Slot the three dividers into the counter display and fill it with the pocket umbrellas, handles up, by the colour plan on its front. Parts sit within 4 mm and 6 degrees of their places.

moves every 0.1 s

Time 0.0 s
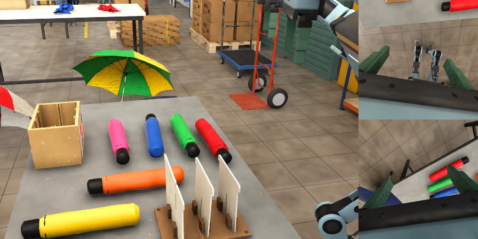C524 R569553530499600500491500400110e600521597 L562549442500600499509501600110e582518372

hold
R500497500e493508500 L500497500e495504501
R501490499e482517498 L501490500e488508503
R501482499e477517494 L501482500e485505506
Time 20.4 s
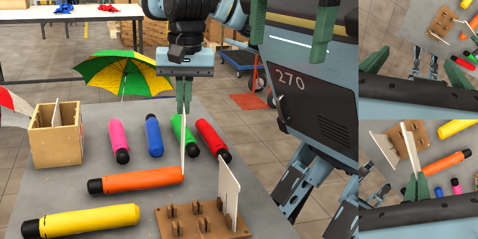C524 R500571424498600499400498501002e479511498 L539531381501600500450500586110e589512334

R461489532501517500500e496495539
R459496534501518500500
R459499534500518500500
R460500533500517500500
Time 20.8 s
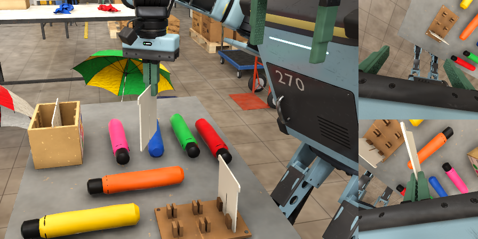C524 R483568438499600499404499527002e477511515 L539531381501600500450500586110e588512334

R460501534500517500500
R460500534500517500500e501506533
R459500534500518500500e503503529
R459500534500518500500
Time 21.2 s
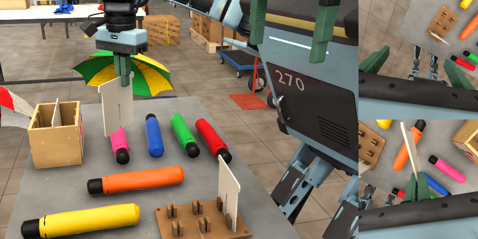C524 R465568453499600499414500552002e478514529 L539531381501600500450500586110e588512334

R459500534500517500500
R460500533501517500500
R460500533501517500500
R460500534500517500500
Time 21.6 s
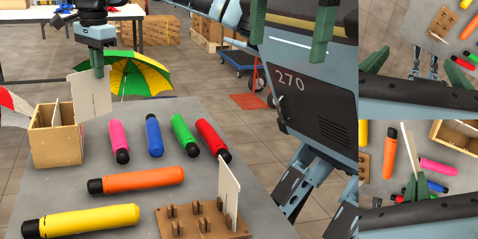C524 R447568468500600500431500572002e479517538 L539531381501600500450500586110e588512334

R460500534500517500500e503502511
R460500534500518501500
R460499533500518501500
R460500533501517500500
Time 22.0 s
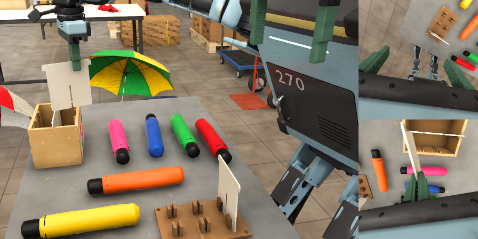C524 R429568483500600499453501588002e479519542 L539531381501600500450500586110e588512334

R464500529501517500500
R470501525500516500500
R479502518500513501500
R488503510500508501500
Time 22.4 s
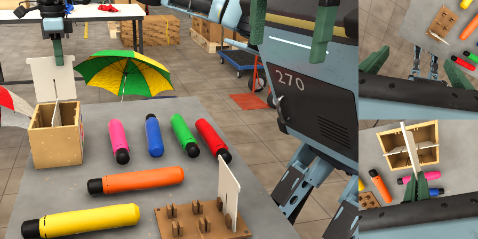C524 R416569494501600499475501597002e478521539 L539531381501600500450501586110e588512334

R494502504501504501500
hold
R500500499500500500500
hold
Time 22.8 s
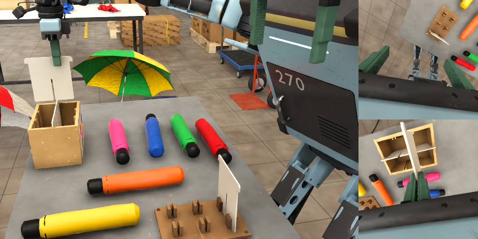C524 R415569495500600500478500598002e478521539 L539531381501600500450500586110e588512334

hold
R501502500
R502505499499500500500
R502506499
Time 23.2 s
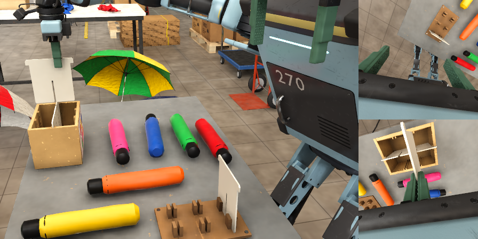C524 R415571495500600499478501598002e478522539 L539531381501600500450500586110e588512334

R501506499
R500508500
R500510500
R500511500
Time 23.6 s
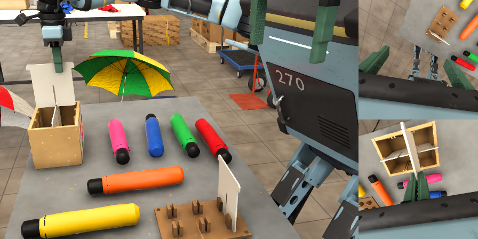C524 R415574495500600499478501598002e478523540 L539531381501600500450501586110e588512334

R500511500
R500513500
R500516500
R500523500e500506502
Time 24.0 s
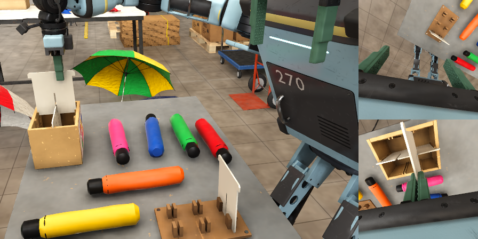C524 R415581495500600499478501598002e477526541 L539531381501600500450501587110e588512334

R500530500e499508501
R500534499
R500535499
R500533499
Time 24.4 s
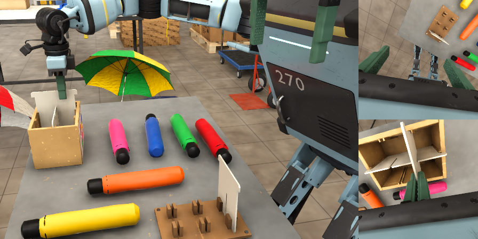C524 R415596495500600499478501598002e476530541 L539531381501600500450501586110e588512334

R500529499
R500521499
R500514500
R500508500
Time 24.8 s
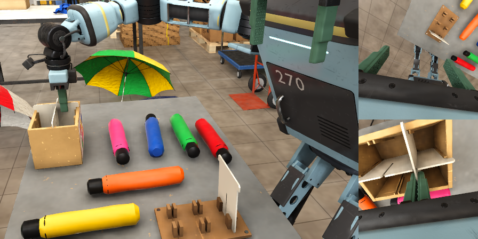C524 R415604495500600499478501598002e476535540 L539531381501600500450501586110e588512334

R500505499
hold
hold
hold
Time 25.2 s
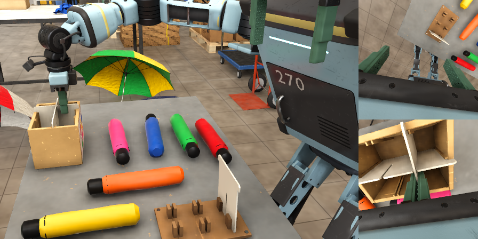C524 R415605495500600499478501598002e476535540 L539531381501600500450501587110e588512334

R501500500499500500514
hold
R500500500
hold
R500496500
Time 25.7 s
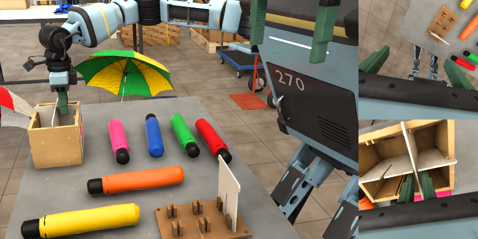C524 R415605495500600498478502598016e476535540 L539531381501600500450501586110e588512334

R500489500
R500481500500499500500
R501475499
R507477495500496500500
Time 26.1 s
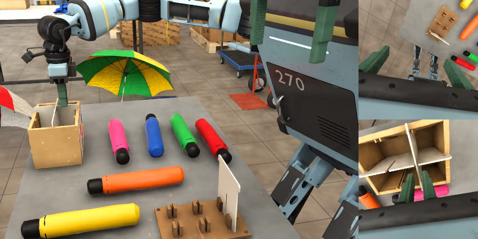C524 R415598495500600498477502597016e476532541 L539531381501600500450501586110e588512334

R515486490500491500500
R524495483500487500516e502493506
R533499476500485499500e503494505
R539500472500484499500e503495503
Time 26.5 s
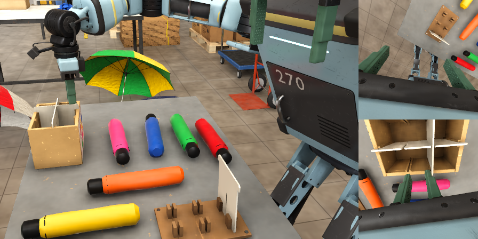C524 R425594487500600498461502592032e478529544 L539531381501600500450500586110e589512334

R543500470500483500500e502496502
R543500470500483500500e500496498
R543500470500484499500e498497493
R543499469499483499500e497495489
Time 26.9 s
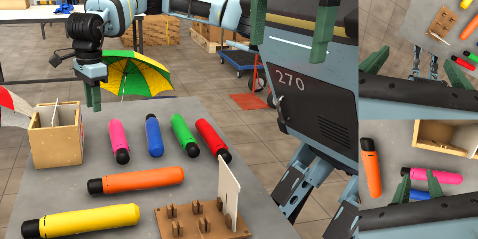C524 R444594474500600498439501579032e478527543 L539531381501600500450501586110e588512334

R544501469500483499500e497495488
R543500470500484499500e496494483
R543500470500484499500
R543499469499483500500
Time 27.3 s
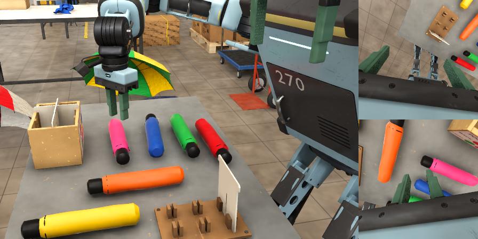C524 R463594461501600499421502561032e476525535 L539531381501600500450501586110e588512334

R543501470500483500500
R543500469500484499500
R543500469500484499500e497494466
R543500470500484499500e499492463
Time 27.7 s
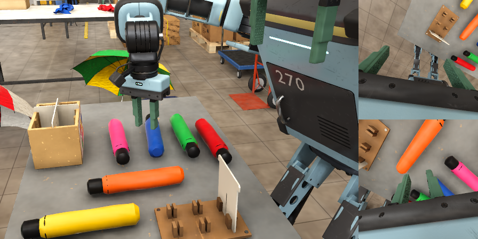C524 R482594447501600499408502539032e474523522 L539531381501600500450501586110e588512334

R543500470499484499500
R543500470499483499500
R543500469500483500500
R544500469500484500500
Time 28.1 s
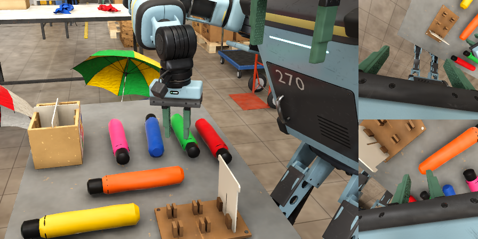C524 R501594434502600500401502514032e475522504 L539531381501600500450501586110e588512334

R544500470500484499500
R541500472499483499500e513498457
R537500474499483500500
R530499479499486500500
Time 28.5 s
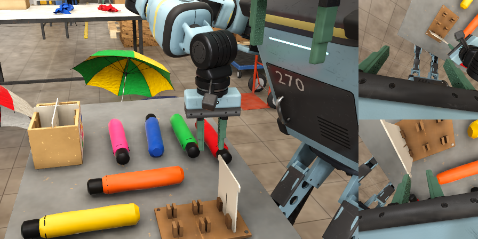C524 R519594421502600500401502488032e480521485 L539532381501600500450501586110e588512334

R520499485500489499500
R511503492500493499500
R504508497
R500508500
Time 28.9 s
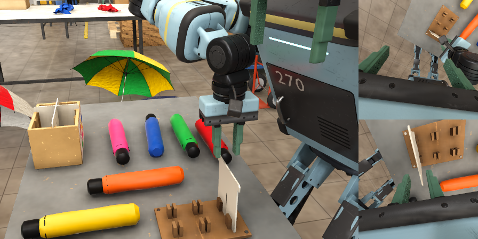C524 R525595417503600500403503477032e482523479 L539531381501600500450501586110e588512334

hold
hold
hold
R500504500
R499510500
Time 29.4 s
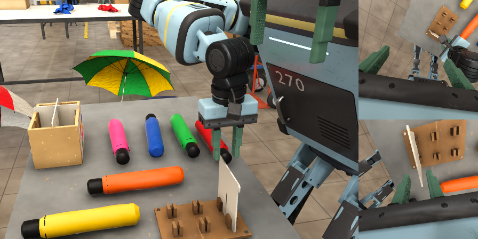C524 R525597417503600500403503478032e482524479 L539531381501600500450501586110e588512334

R500517500
R500521500
R500518500
R500512500500500501468
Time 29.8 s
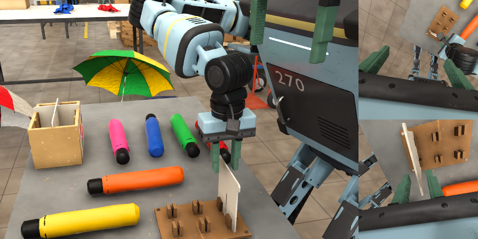C524 R525605417503600500403503478032e482528478 L539531381501600500450501586110e588512334

R500506500
R500503500500500500500
hold
hold
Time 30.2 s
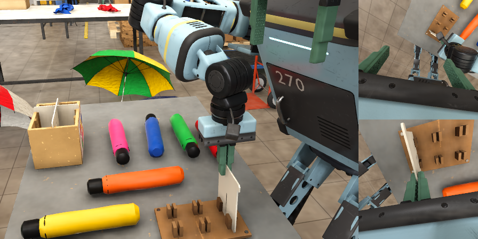C524 R525606417502600500402502478002e482529477 L539531381501600500450501586110e588512334

R500494500
R500485500
R500471500
R499459501500501500500e503475507
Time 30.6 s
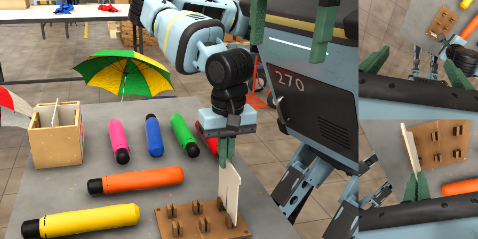C524 R525599417502600500403502478002e482526478 L539531381501600500450501586110e588512334

R493453503500504500500
R488451506500507500500
R480454512501511500500
R472458516501514500500
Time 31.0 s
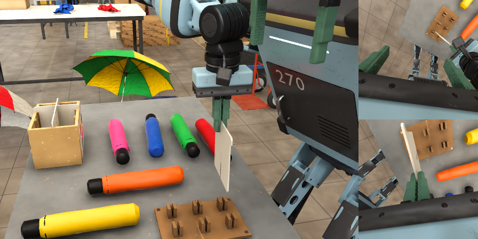C524 R520579420502600500401502488002e482514487 L539532381501600500450500586110e588512334

R465468520500516500500
R460478523500517500500
R457488526501517500500e494495539
R456496527501517501500
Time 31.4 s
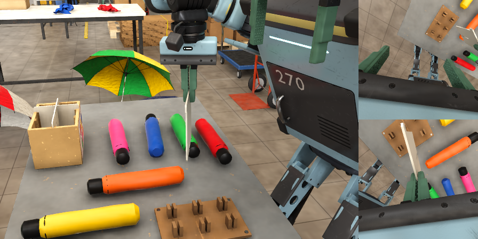C524 R503568430503600499401503513002e479511503 L539531381501600500450500586110e588512334

R456500526500517501500
R455500526500517501500
R455500527501517500500
R456500527501518500500
